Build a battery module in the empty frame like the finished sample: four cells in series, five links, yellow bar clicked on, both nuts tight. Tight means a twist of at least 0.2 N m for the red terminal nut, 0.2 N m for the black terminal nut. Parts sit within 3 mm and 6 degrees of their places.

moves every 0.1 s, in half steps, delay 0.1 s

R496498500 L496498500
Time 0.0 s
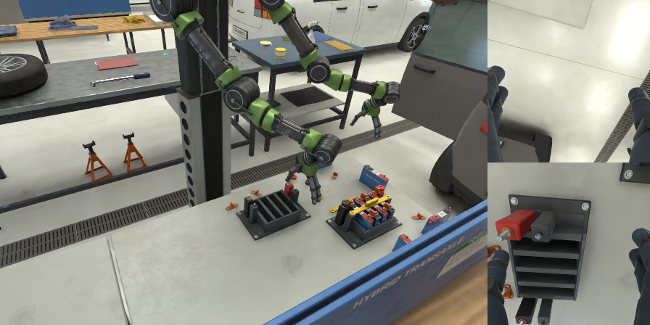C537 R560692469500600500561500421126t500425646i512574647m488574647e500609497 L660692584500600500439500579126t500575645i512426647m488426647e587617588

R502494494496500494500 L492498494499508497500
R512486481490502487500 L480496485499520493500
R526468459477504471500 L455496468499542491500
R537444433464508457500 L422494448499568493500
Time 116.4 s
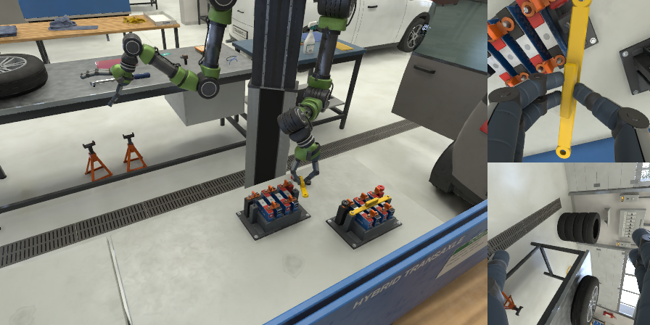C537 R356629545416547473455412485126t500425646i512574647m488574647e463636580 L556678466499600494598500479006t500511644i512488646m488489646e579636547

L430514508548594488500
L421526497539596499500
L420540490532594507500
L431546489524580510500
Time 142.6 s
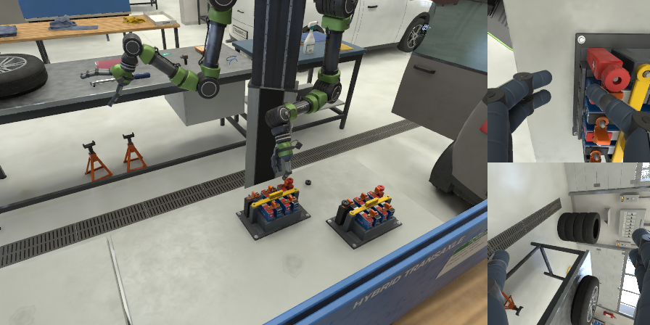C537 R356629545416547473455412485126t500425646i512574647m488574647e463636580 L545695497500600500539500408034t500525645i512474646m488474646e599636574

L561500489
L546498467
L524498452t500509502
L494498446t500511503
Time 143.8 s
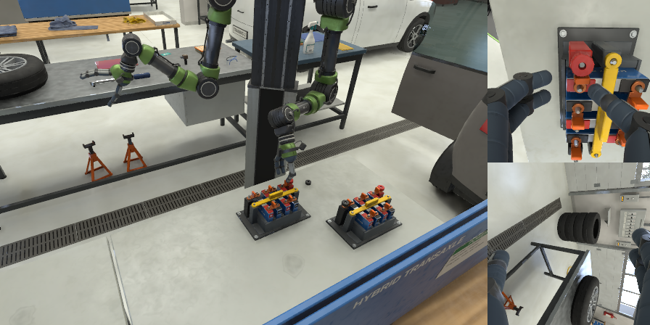C537 R356629546416547473455412485126t500425646i512574647m488574647e463636580 L544690490500600500539500408038t500528646i512474646m488474646e595636571

L498544542
L524540525
L547524522
L557506509
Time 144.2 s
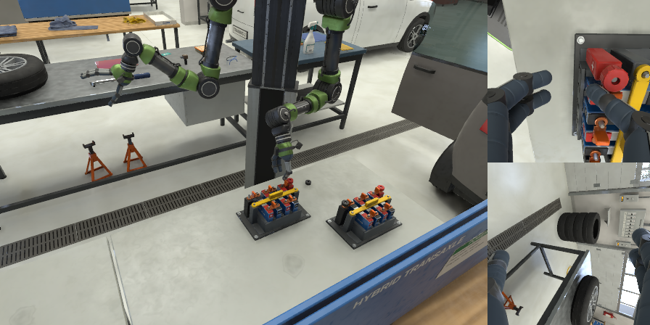C537 R356629545416547473455412485126t500425646i512574647m488574647e463636580 L545695496500600500539500408034t500525645i512474646m488474646e599636574

L560500490
L546498467t500506501
L526498452t500509501
L496500446t500512502
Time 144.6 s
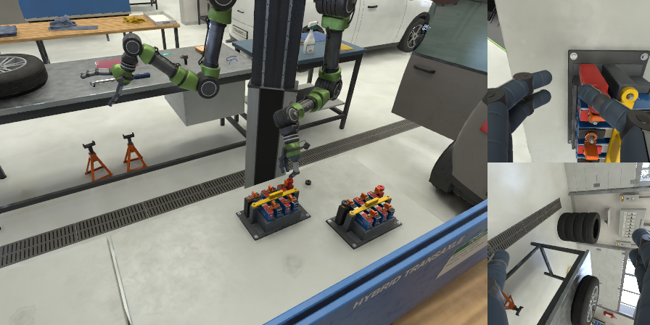C537 R356629546416547473455412485126t500425646i512574647m488574647e463636580 L553695495501600500540500408027t500518643i512474646m488474646e600635578

L473498445t500514503
L464490450t500514503
L464482461
L472470480t500500501
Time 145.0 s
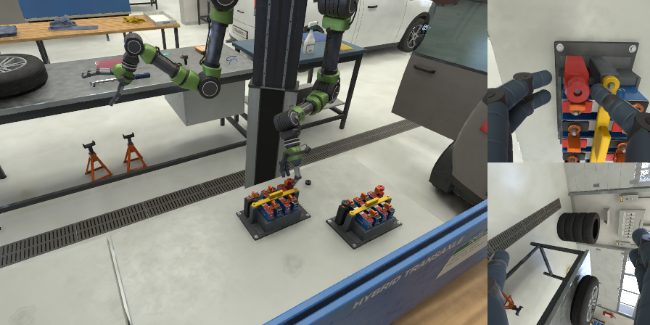C537 R356629545416547473455412485126t500425646i512574647m488574647e463636580 L550694487500600500540500408043t500533646i512474646m488474646e595636572

L474460500t500495499
L469470539t500494499
L464490570t500495499
L477522566
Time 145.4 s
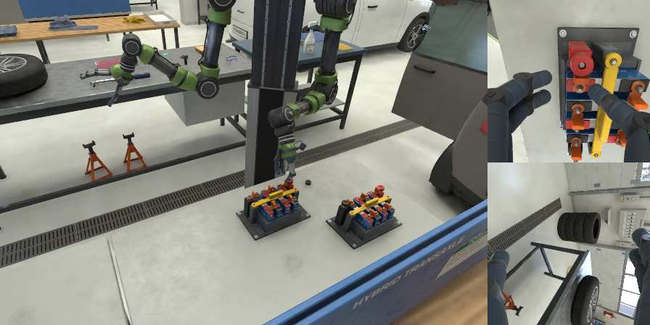C537 R356629546416547473455412485126t500425646i512574647m488574647e463636580 L544690490500600500539500408038t500528646i512474646m488474646e595636571

L498544542
L525540528
L546524524
L560506512
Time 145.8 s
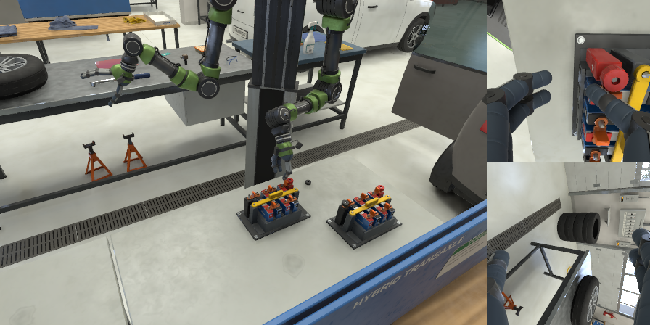C537 R356629545416547473455412485126t500425646i512574647m488574647e463636580 L545695497500600500539500408034t500525645i512474646m488474646e599636574

L562500491
L549498466t500505501
L526498448t500508502
L495498444t500510502
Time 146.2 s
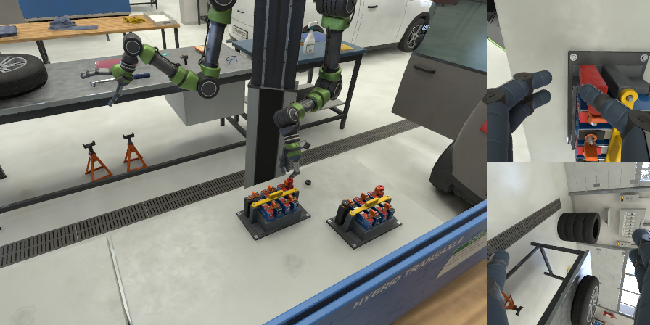C537 R356629546416547473455412485126t500425646i512574647m488574647e463636580 L554695495500600500540500408029t500520644i512474646m488474646e600635578

L472498447t500512502
L472498454t500516503
L477498456t500520504
L479498457t500524505
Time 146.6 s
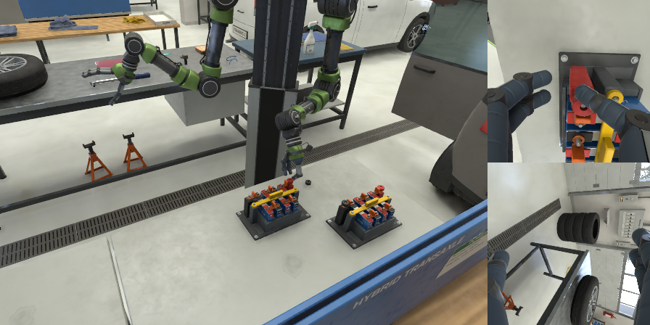C537 R357628547416547472456412485126t500425646i512574647m488574647e463636580 L554695492502600501541500409023t500514641i512474646m488474646e597636575

Lt500527506
Lt500530506
Lt500532505
Lt500507500
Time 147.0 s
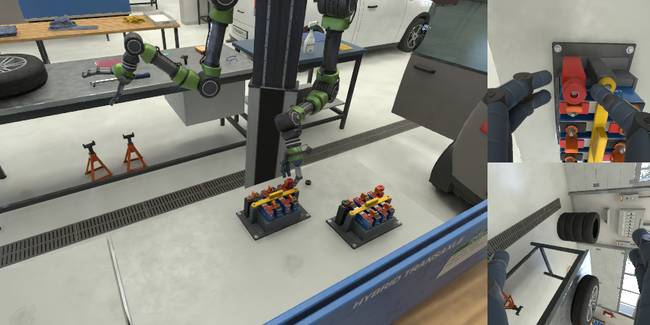C537 R356629545416547473455412485126t500425646i512574647m488574647e462636580 L551695487500600500540500408047t500537647i512474646m488474646e595636572

Lt500495499
Lt500487499
Lt500488499
L507498505
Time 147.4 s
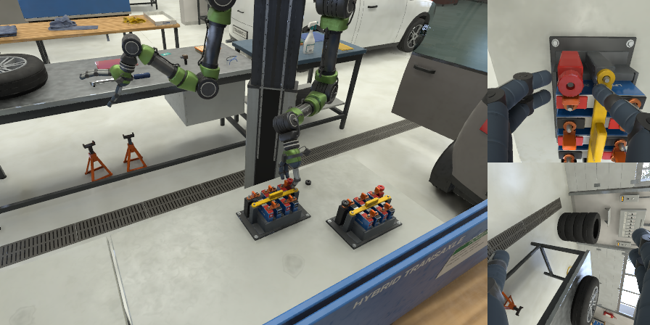C537 R356629546416547473455412485126t500425646i512574647m488574647e463636580 L551695487500600500539500408040t500531646i512474646m488474646e595636573

L505500504
L505498504
L506498507
L508498508
